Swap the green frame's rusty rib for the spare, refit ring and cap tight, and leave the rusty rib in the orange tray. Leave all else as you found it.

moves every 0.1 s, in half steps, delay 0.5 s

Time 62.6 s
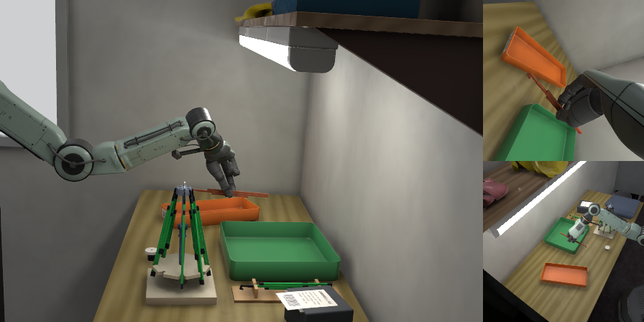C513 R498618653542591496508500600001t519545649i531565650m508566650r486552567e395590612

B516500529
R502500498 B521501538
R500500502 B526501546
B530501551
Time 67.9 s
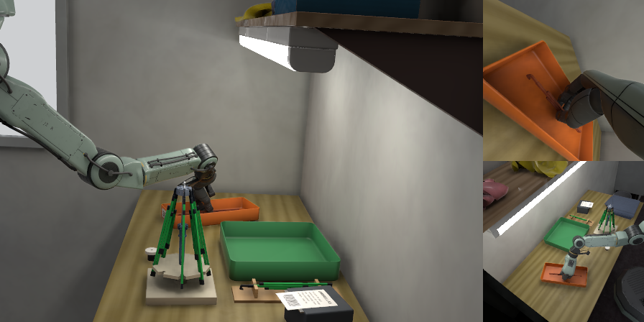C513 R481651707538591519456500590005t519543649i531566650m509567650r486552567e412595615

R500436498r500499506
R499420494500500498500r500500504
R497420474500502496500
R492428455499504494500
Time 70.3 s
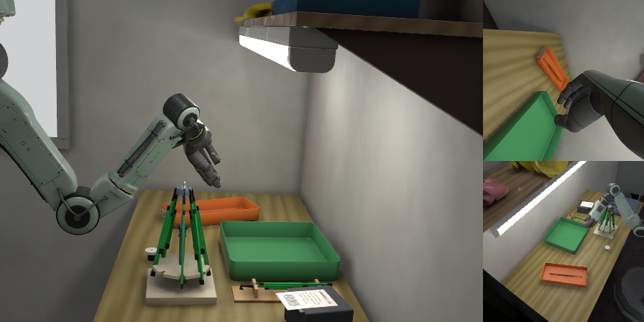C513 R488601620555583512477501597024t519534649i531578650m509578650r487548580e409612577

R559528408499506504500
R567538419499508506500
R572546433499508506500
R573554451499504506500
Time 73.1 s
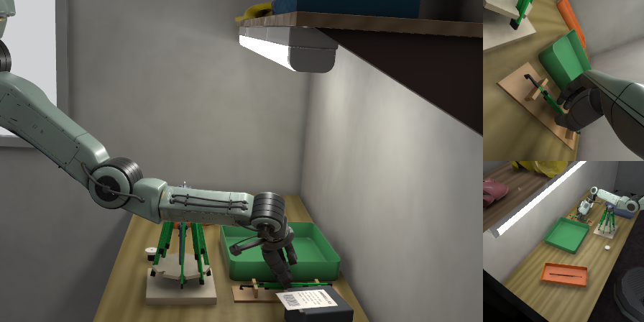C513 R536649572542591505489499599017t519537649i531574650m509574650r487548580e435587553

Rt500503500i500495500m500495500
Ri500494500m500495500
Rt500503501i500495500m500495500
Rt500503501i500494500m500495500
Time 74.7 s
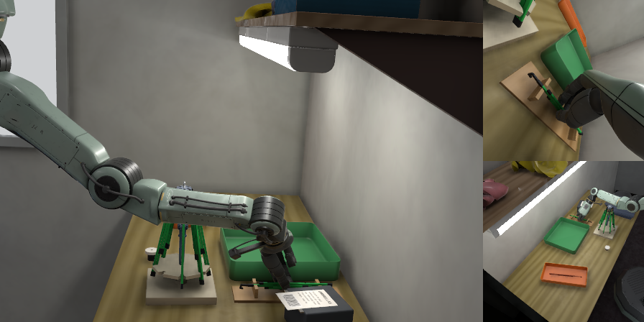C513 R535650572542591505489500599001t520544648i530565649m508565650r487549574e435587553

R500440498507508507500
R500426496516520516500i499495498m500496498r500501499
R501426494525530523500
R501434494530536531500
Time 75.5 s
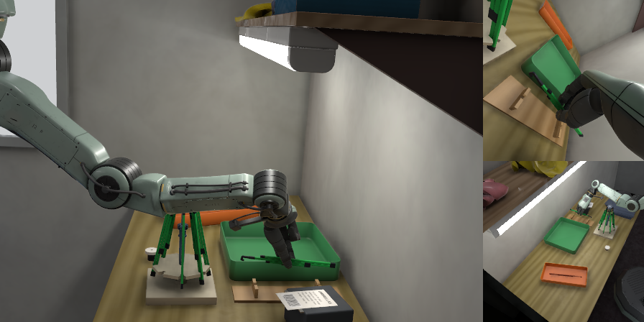C513 R535632571535593508500491600001t520545648i530565650m508565650r486551568e435586552

R505462495532542532500
R505466495532542532500
R504470498532544532500
R506472499530544533500
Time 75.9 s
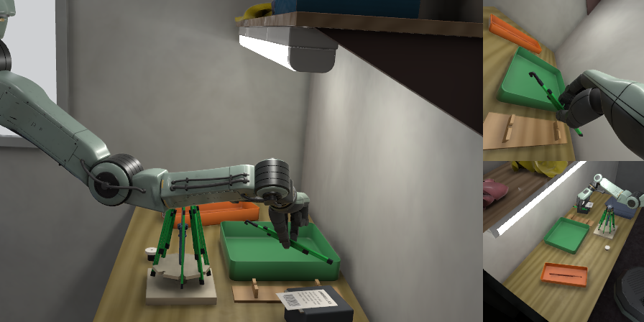C513 R535619571516596524535472589001t520544648i530565650m508565650r486551568e437583548

R504478498530544533500
R504482498530544533500
R502488498530544533500
R502486498528546531500
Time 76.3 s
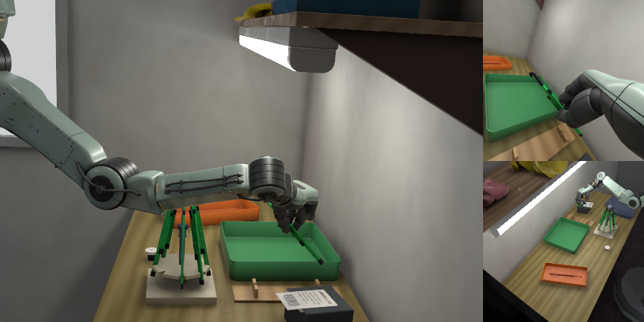C513 R535611571503590544569466564001t520544648i530565650m508565650r486551568e435585545

R498488498528544529500
R494490499527542527500
R496494497521534522500
R498496498514522516500
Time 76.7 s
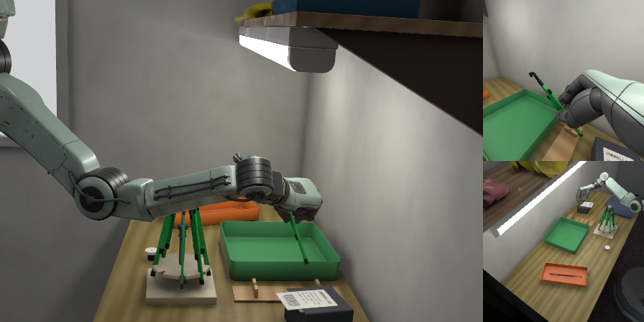C513 R536605571500577564593476529001t520544648i530565650m508565650r486551568e430591545

R498498500509512509500
hold
hold
hold
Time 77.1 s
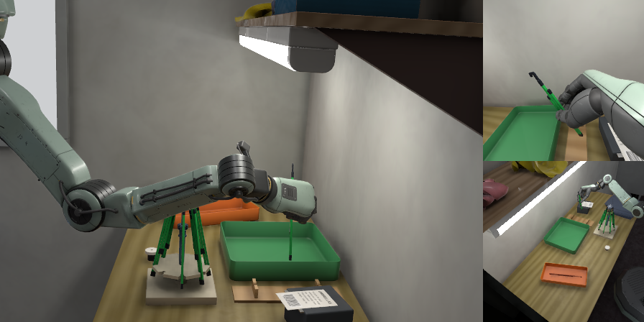C513 R536602571508563577600494494001t520544648i530565650m508565650r486551568e424599547

B499500499
B495500495
B487500488
R498496498 B477500482
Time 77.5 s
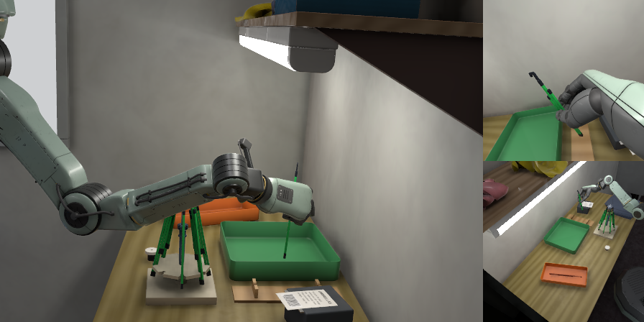C513 R536602571511560580599501486001t520544648i530565650m508565650r486551568e421601549

B468500478
R496496502 B460500473
B453500465
R498500500 B448501458
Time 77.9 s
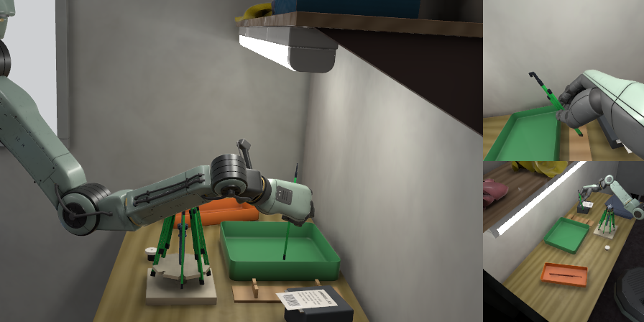C513 R535602568513560579599501484001t520544648i530565650m508565650r486551568e420601548

B444501451
R498498498 B442501449
B442501447
B444501447
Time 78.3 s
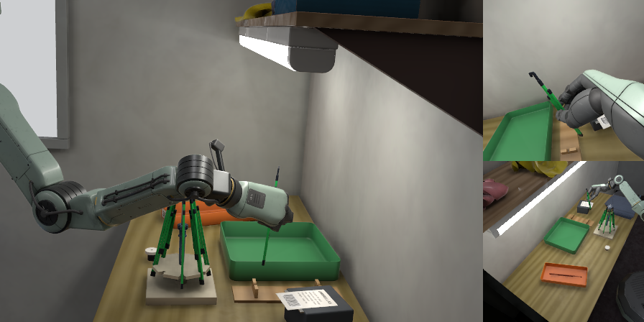C513 R521602557521560578597500474001t520544648i530565650m508565650r486551568e407601548

B447501449
B451501452
B457501457
B465500465
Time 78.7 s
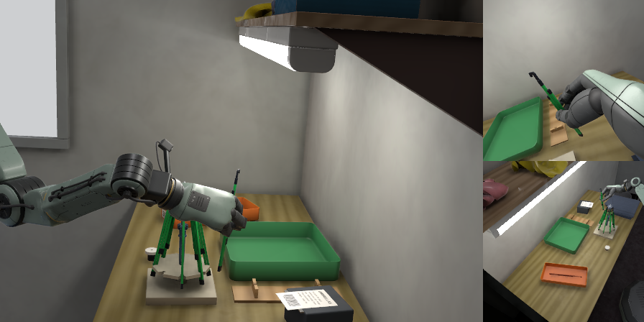C513 R495602545533560573591500459001t520544648i530565650m508565650r486551568e383601555

Rt500509497i500496499 B474500474
B483500481
R504502498 B492500489
R502502500
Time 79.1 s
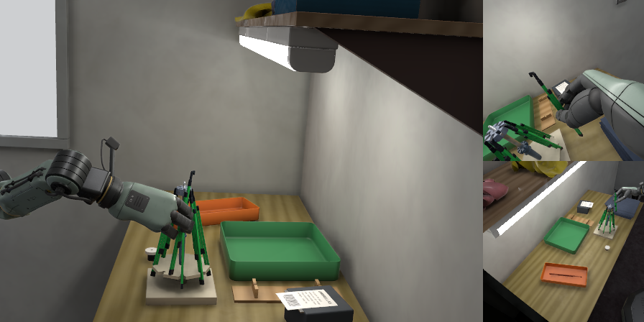C513 R471602537544560567584500445001t520544648i530565650m508565650r486551568e360601564

hold
hold
R500498502
hold
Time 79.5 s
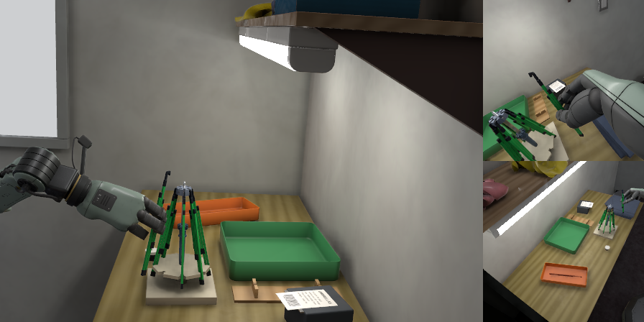C513 R459602534548560564580500440001t520545648i531565650m508565650r486551568e349601570

hold
hold
R498508516
R492516535
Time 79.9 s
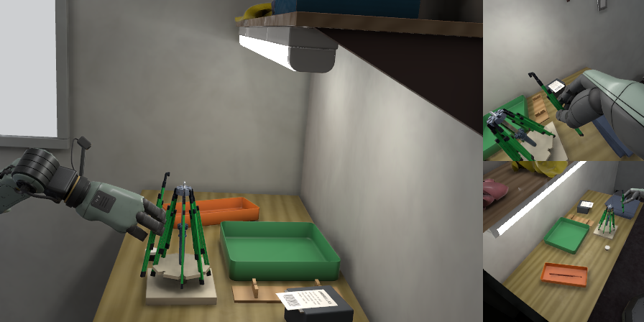C513 R460602534548560564580500439001t520545648i531565650m508565650r486551568e348601570

R489528560
R489536576
R497538575
R508532566
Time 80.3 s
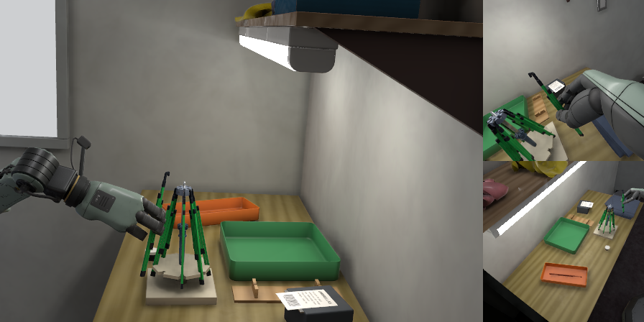C513 R459602534549560564579500439001t520545648i531565650m508565650r486551568e348601570

R516526548
R518520534
R512510519
hold
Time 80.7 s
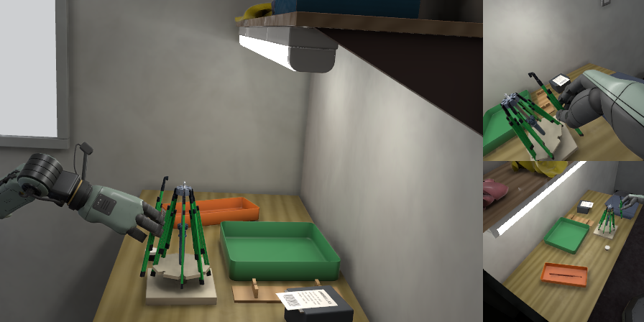C513 R457609548549560564579500439001t520545648i531565650m508565650r486551568e344608579

hold
hold
R507504509498504496500
R512508519495508493500
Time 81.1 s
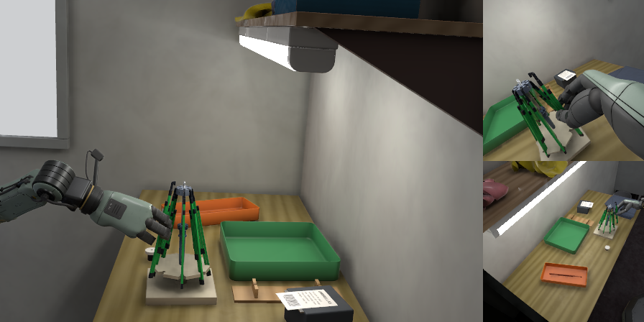C513 R461614558548560564580500439001t520545648i531565650m508565650r486551568e342612586

R511508521495506495500
R508504515498504496500
R510506513
R509504511
R505502507
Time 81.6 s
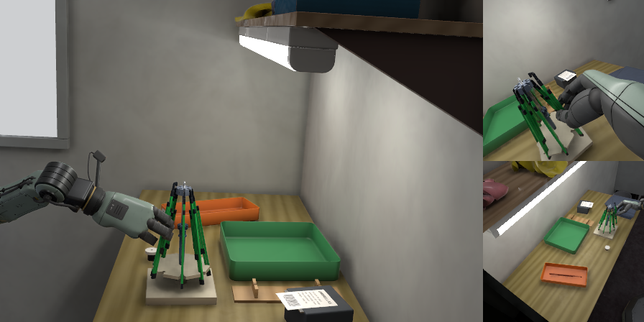C513 R462615559551560562578498438001t520545648i531565650m508565650r486551568e342613587

hold
R500500500
Rt501509498i498495498m500495498
hold
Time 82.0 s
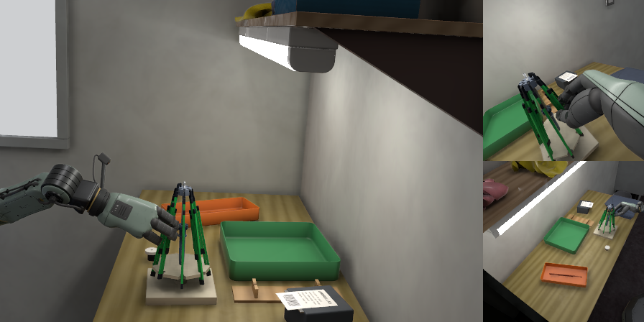C513 R464616562554559560576495436001t520545648i531565650m508565650r486551568e341615591

R500502500498500500500
R500504500
R498506500
R498508500500502498500
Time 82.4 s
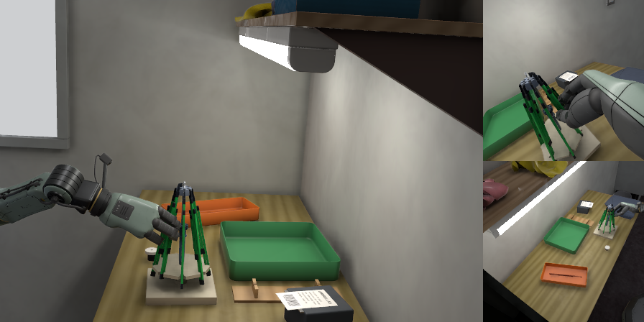C513 R465616563554559560576495436001t520545648i531565650m508565650r486551568e341615591

R500508498
R500508498500500500500
R498508500
R498508500
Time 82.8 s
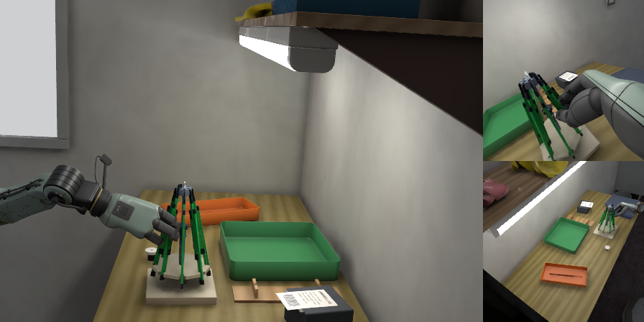C513 R465617563554560559576495436001t520545648i530565650m508565650r486551568e341615591

hold
hold
hold
Rt501505499i500498500m500498499
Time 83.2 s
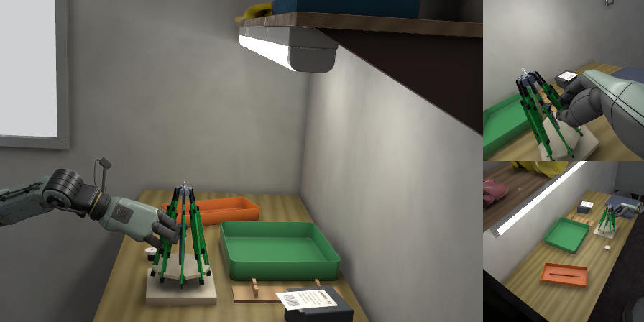C513 R465619563555560559576494435001t520544648i530565650m508565650r486551568e340615591

R500500500500502502500t499500500i500499500m500499500
R500500500500500500500t500499500i500501500m500501500
R500500500
R500500500500500500500t500499500i500501500m500501500
Ri500501500m500502500
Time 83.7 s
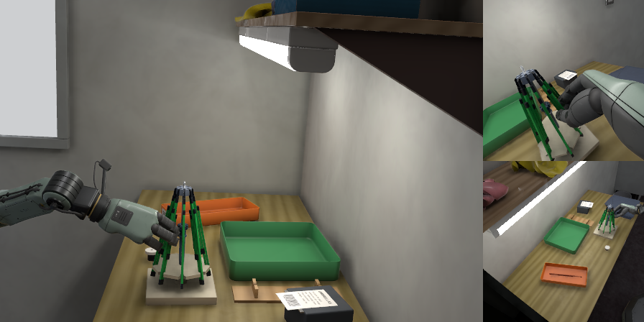C513 R465619563555560559576494435001t520544649i530565650m508565650r486551568e340615592

Rt500495500i500505500m500505500r500500501
R498500498t500492500i500509500m500510500r500498505
R488496485i500508500r500499506
R476492471t500502500i500501500m500501500r500499507
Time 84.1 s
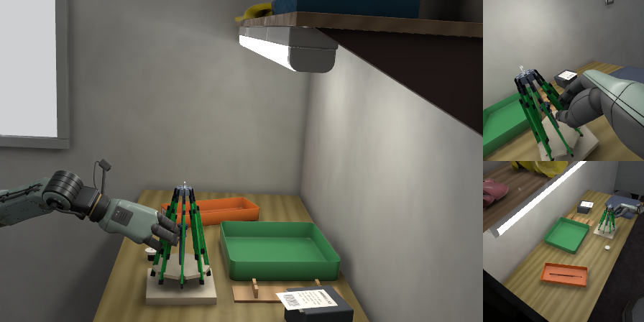C513 R464619563555560559576494435005t520543649i530567650m508566650r486551568e340615592

R462486466498498502500t500501500i500501500m500501500r500499506
R450484472495496505500t500497500i500504500m500504500r500499505
R434478502485492512500t500492500i500508500m500508500r500499503
R423476542478486521500t500489500i500510500m500510500
R429484575471482528500t500490500i500510500m500509500
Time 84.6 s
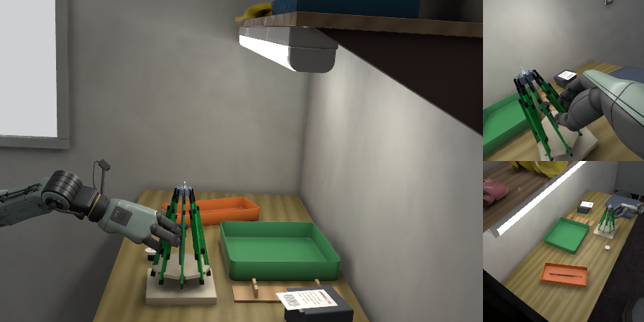C513 R463619561555560559576495435020t519536649i530575650m508575650r487550572e340616591

R443496596466480532500
R469512611462478533500
R492526616459478529500
R510536614463480525500
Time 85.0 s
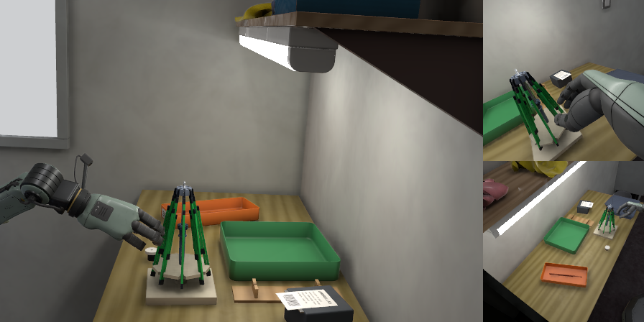C513 R452616557550565557578494438026t519534649i530579650m508579650r487549579e336617590

R520542610466482522500
R527548605468484518500
R531554601467486514500
R530562593471490510500
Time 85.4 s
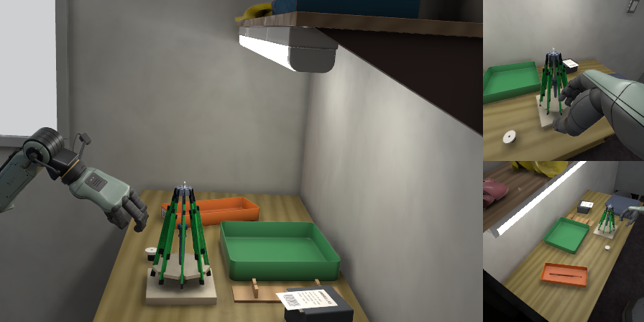C513 R439616576527587542586498450045t519524649i530588650m508588650r487548579e335619598

R526566579476494505500
R514558551484496502500
R504546520494498501500
R500528504
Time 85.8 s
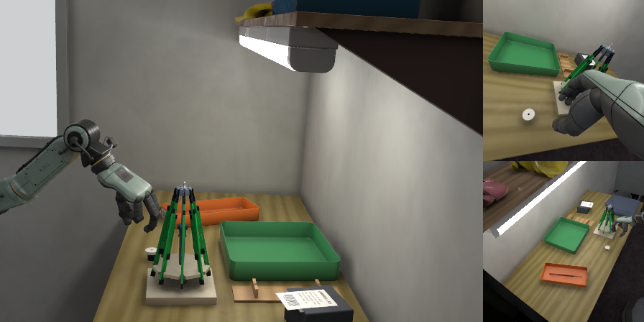C513 R442626599506598519592501461045t519524649i530589650m508588650r487548579e339619610

hold
hold
hold
R500514498
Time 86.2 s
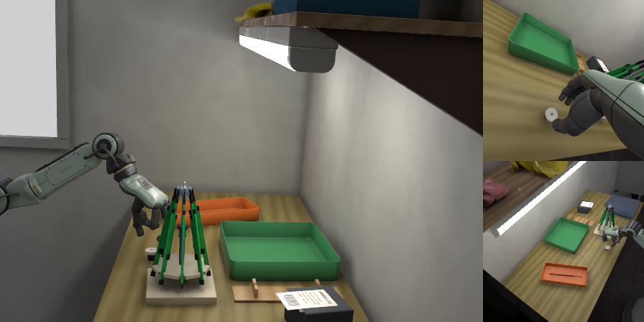C513 R447639615500600500594500467045t519524649i530589650m508588650r487548579e340620619

R500528498t500503500i500497500m500498500
R498532500t500507500i500494500m500494500
R496530500t500510500i500491500m500491500
R498518500t500511500i500490500m500490500
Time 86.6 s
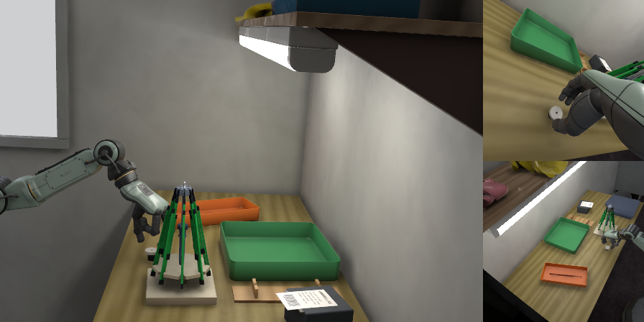C513 R447643616500600500594500467045t519524649i530589650m508588650r487548579e338620620

Rt500510500i500494500
Rt501502499i500498499m500499499
Rt501506497i500497498m500498498r500500498
Rt501508497i499496498m500497498r500500496
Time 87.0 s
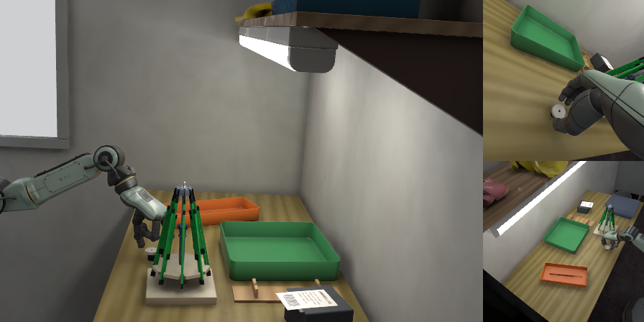C513 R447648616500600500594500467040t519527649i530586650m508586650r487548579e336621619

hold
Rr500500496
Rt501508499r500500497
Rr500500497
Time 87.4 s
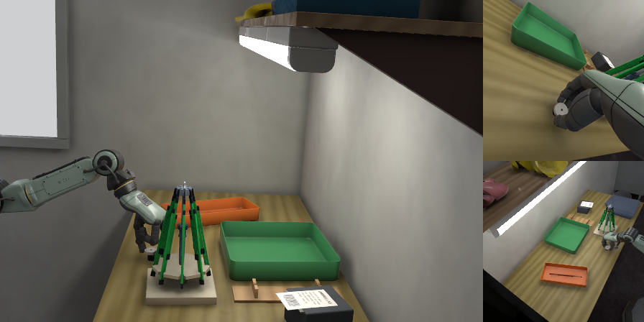C513 R447650616500600500594500467029t519532650i531580651m508580651r487548579e336621619

Ri500495499m499496499r500501497
R500490500
R500472500t501508498r500501497
R507448495500498500500
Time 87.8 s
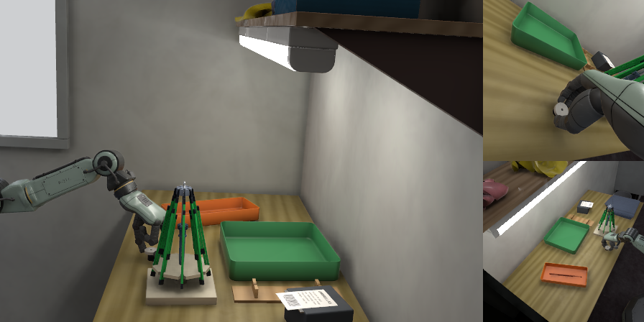C513 R447650616500600500594500467028t519532648i531580650m509580650r487548575e335621619

R518426486500496500500r500501498
R529412474500496500500
R538404467500494500500r500502499
R542400467500494500500
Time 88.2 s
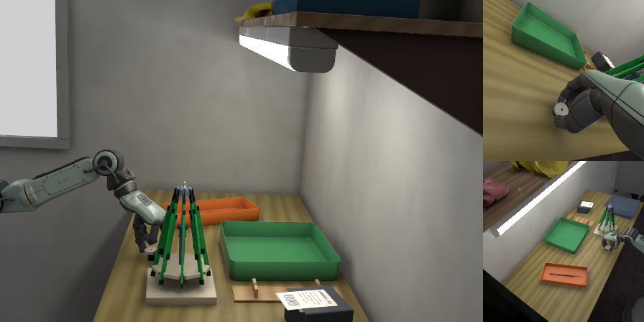C513 R447649616500600500594500467028t519532649i531580650m508579650r487549571e336621619

R540398467500494500500
R537398469500494498500
R536398467500496498500
R534398466500496500500
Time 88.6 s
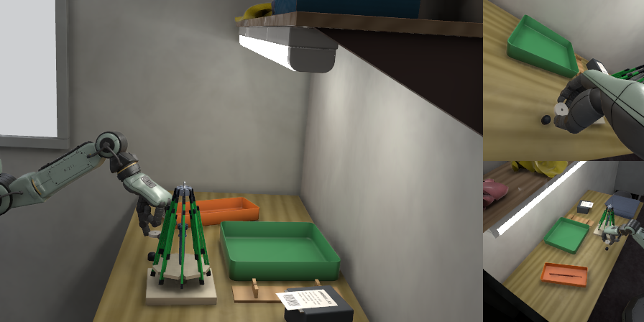C513 R450634613501600500595500469028t519532649i531580650m508579650r487550568e344618618

R534398464500496500500
R533400458500496500500
R530404448500496500500
R524422435500494500500
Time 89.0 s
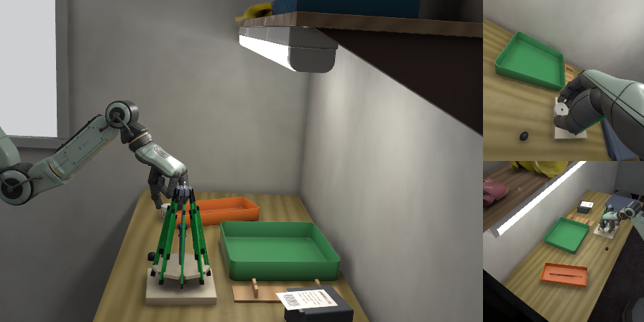C513 R459612605501600500596499473028t519532649i531580650m508579650r487552568e361607614

R518452415500492500500
R509484410500494500500
R502512419500494500500
R499528446
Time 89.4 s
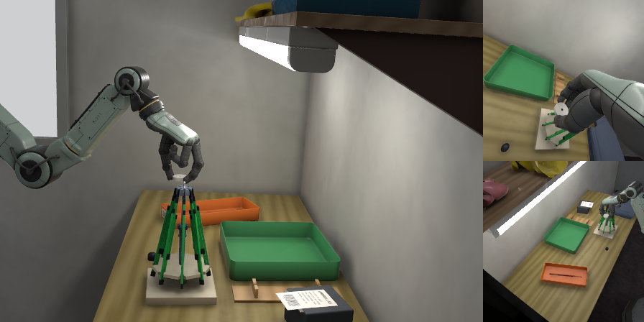C513 R467589597501600500597499476028t519532649i531580650m508579650r487552568e376593608

R499536474
R499528492498500500500
R500514498
hold
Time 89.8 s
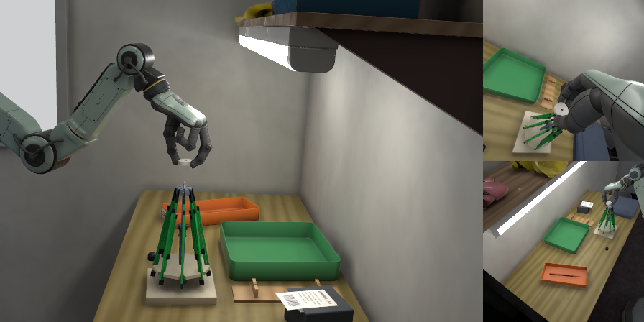C513 R471578580500600500598500481028t519532649i531580650m508579650r487552568e382581596

hold
hold
R500500502
R502502502
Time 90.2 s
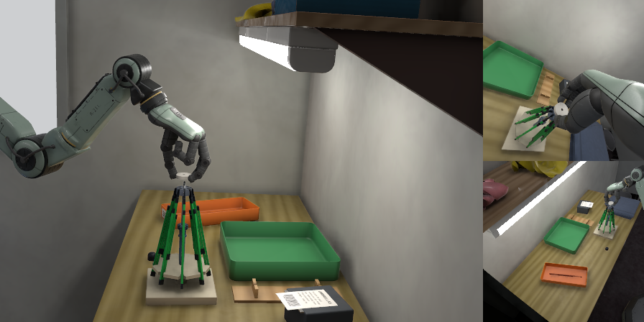C513 R471584572500600500599500483028t519532649i531580650m508579650r487552568e379584592

R502504500
R500504500
R500506500
R500506500
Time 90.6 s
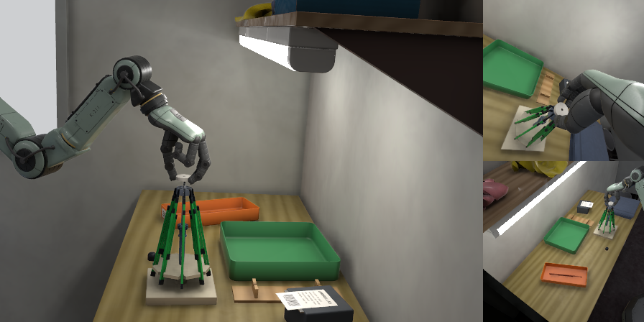C513 R471585572500600500599500483028t519532649i531580650m508579650r487552568e379584592

R500506500
R500506500
hold
hold
